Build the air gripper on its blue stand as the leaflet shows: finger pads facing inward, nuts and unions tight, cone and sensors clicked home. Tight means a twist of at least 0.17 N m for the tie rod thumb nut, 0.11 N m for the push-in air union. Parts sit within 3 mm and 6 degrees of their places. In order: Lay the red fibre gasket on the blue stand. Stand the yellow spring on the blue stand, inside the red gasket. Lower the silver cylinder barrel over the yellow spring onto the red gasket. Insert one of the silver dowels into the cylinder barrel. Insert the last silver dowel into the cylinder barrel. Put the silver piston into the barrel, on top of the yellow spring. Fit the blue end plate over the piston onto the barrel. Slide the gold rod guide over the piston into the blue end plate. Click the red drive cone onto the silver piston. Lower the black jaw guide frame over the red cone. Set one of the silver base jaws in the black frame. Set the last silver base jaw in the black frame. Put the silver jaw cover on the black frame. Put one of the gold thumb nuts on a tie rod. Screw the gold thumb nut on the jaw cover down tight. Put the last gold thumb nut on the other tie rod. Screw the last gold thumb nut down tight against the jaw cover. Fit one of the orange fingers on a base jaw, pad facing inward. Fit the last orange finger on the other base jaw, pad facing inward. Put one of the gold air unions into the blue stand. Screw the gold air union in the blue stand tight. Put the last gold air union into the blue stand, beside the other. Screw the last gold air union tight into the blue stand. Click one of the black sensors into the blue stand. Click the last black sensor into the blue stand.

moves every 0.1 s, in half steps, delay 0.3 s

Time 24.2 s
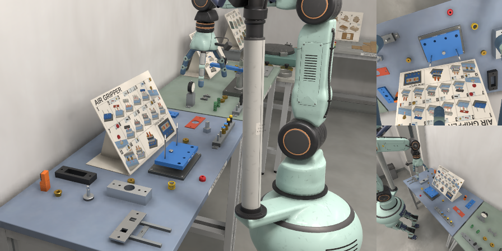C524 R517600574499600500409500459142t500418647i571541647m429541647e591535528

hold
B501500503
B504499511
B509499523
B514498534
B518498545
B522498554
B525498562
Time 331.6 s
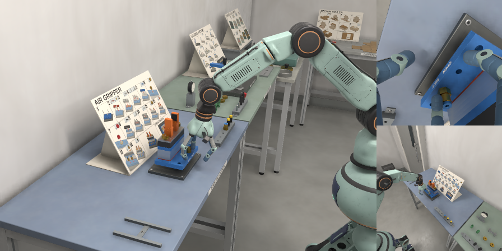C524 R512673570484598506408483534076t500457647i537521647m453522647e597567569

R495504540m500508501
R506506536m493514503
R514506527m485518505
R519506519m477521506
R523506509m472523506
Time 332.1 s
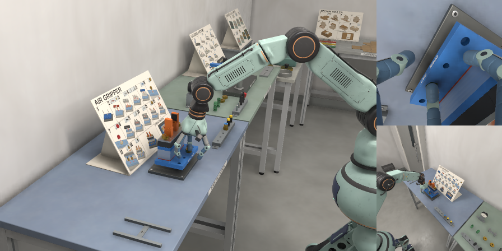C524 R507673574484598507408483535057t500457647i537521647m476504641e594571569

R520508497m469524505
R513508481m469524503
R500504468m479519500
R478502471m490512499
R459500487m499508499
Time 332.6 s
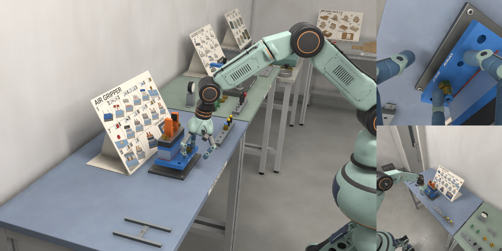C524 R513673574484598507408482535072t500457647i537521647m459522647e597568570

R459500513m508505500
R470500532m518510501
R488500533m525511502
R510502525m520498501
R521498515m510491500
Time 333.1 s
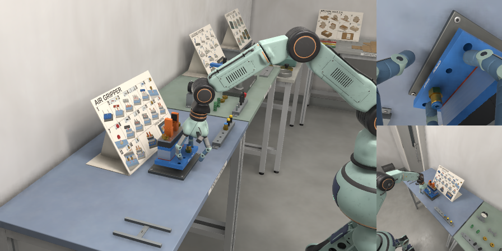C524 R508673572484599507409483537086t500457647i537521647m438526645e594571568

R522498507m505490500
R522500495m502492500
R523500484m503490500
R520500469m505487499
R513500459m510487498
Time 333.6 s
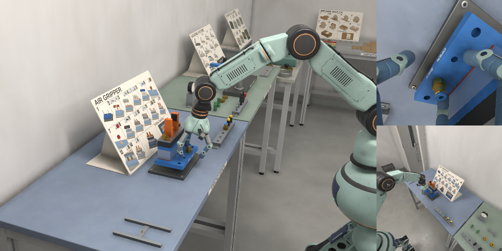C524 R510673577484598506408482534074t500457647i537521647m460530647e595570571

R504500468m513491498
Rm506499500
Rm500503501
Rm498504501
R496500498m498503500
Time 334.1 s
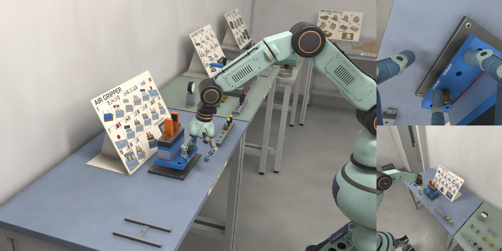C524 R513673570484598506408483534067t500457647i537521647m465517646e597567568

R478500495
R460500497
R465500514
R482502535m498503501
R501502538
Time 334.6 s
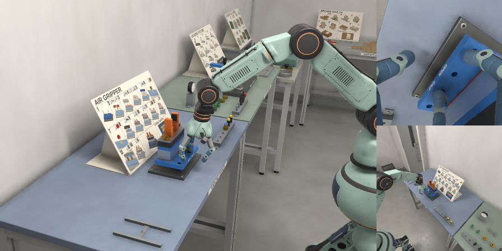C524 R510673570484599506408483535069t500457647i537521647m464520646e596568568

R512502531m493501501
R519502519m492500501
R525502508m492499501
R528500498m492494500
R527500486m495490500
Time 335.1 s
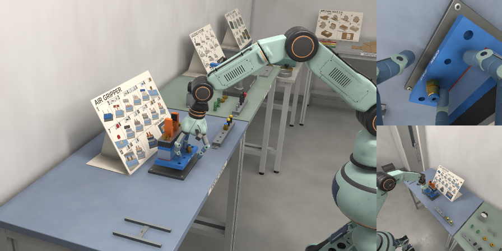C524 R507673576484598506408483534069t500457647i537521647m468526647e594571570

R522500468m499487499
R507500459m505488499
R480500467m508493499
R461502487m505500500
R467500514m503503500
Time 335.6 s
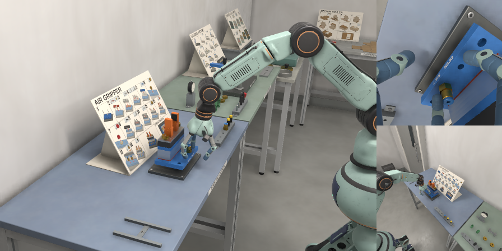C524 R513673573484598506408483534074t500457647i537521647m456521647e597567570

R482500535m500504501
R499502540m497507501
R510504533m492507502
R521504521m487505502
R527502510m488503501
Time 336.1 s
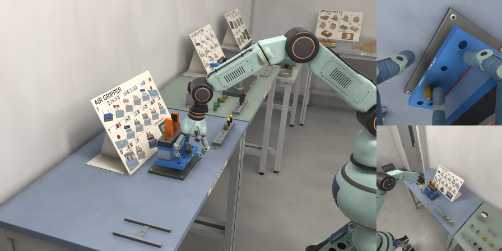C524 R506673573484598506408483534064t500457647i537521647m472518645e593572569

R528500498m488497501
R527500486m493492500
R520500471m498489500
R507500461m505489499
R480500467m508493499
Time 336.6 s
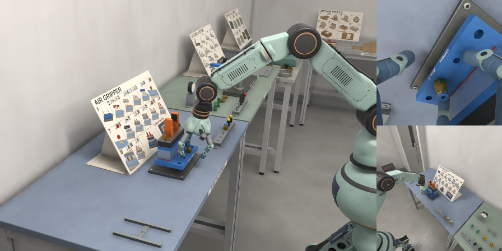C524 R511673576484598506408483534078t500457647i537521647m456532647e596569571

R461502487m507497500
R465500514
R480502535m502503501
R499502540m498506501
R512504533m493508501
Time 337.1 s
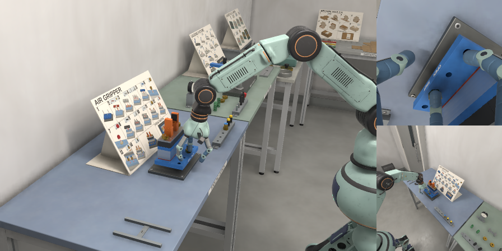C524 R508673570484599506408483535069t500457647i537521647m462515646e595570568

R522504523m487505502
R527504512m486505502
R528502500m485498501
R527500488m487492500
R522500472m493487500
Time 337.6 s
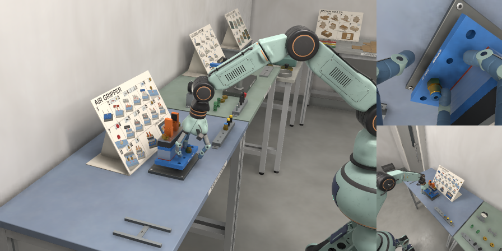C524 R508673576484598506408482534069t500457647i537521647m471529646e594570571

R511500461m502486500
R482500467m508490499
R461502487m508496500
R465502514m506499500
R480502535m505506501
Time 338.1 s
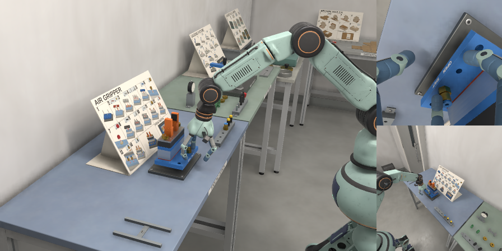C524 R513673571484598506408483534075t500457647i537521647m455522647e597567569

R497504538m500508501
R508504534m493513503
R516506525m485515504
R521506519m478516505
R525506508m471516505
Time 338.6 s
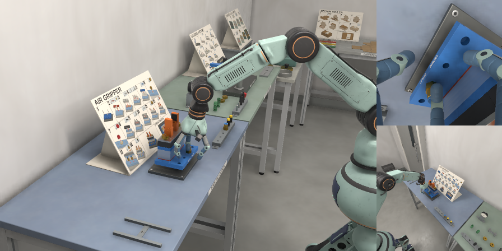C524 R507673574484598507408483535058t500457647i537521647m478511643e594571569

R524506498m466514504
R519506483m463510503
R514506475m462506502
R509506483m465502500
Rm471498499
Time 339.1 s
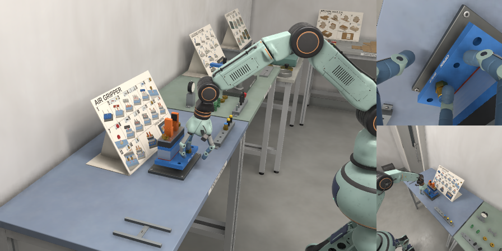C524 R512673573483598507408482533065t500457647i537521647m478528645e597568570

Rm476495499
Rm480497499
Rm490500499
Rm513495501
Rm520495501
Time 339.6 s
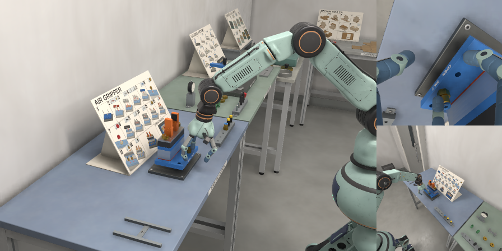C524 R513673570484598507408482534082t500457647i537521647m445527647e597567568

Rm519496500
hold
R492498497
R469496488m502499500
R457496493
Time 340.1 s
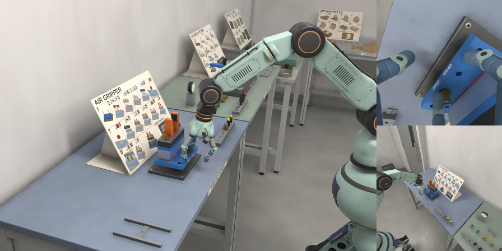C524 R513673570484599506408483535072t500457647i537521647m460523647e597567568

R467498516
R486500535
R504500534
R514500525
R521500513m497498500
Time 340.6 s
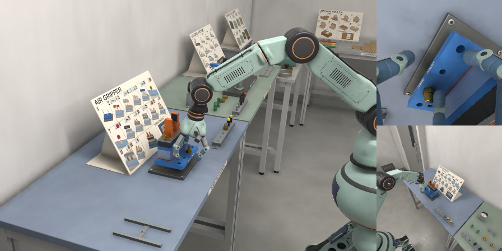C524 R506673571484599506408483535070t500457647i537521647m463522647e593572568

R526500504m495498500
R528500494m492494501
R527492486m490489501
R521472479m490485501
R515464477m490482500
